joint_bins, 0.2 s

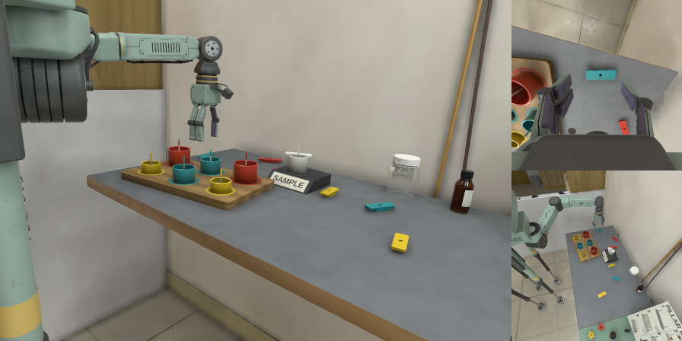R joints -61 100 87 87 80 94 56, 765 161 77, -1 -1 -100, 99 13 -1, 82. Torso joints 600. Base. Camera -43 -545 273, 81 52 -27, 55 -83 6

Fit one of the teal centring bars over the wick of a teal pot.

130 123 133 127 134 122 125 174 128 128 128 128
